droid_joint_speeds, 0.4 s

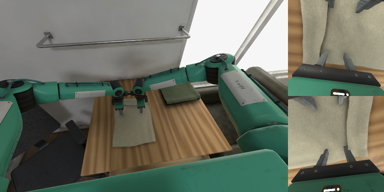R joints 86 19 -116 89 86 -63 -16, 580 -56 831, 0 0 -100, 100 -4 0, 52. L joints 82 23 -109 89 82 -67 -24, 587 75 830, 0 0 -100, -100 6 0, 52. Torso joints 686. Base. Head -9 49. Camera 134 -12 1474, 65 -10 -75, -15 -99 0

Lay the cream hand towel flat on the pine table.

[-0.05, -0.01, -0.01, -0.04, -0.03, 0.03, -0.01, 0.53, -0.05, -0.01, -0.01, -0.04, -0.03, 0.03, -0.01, 0.53, 0.000, 0.000, 0.000, 0.000, 0.00, 0.00]
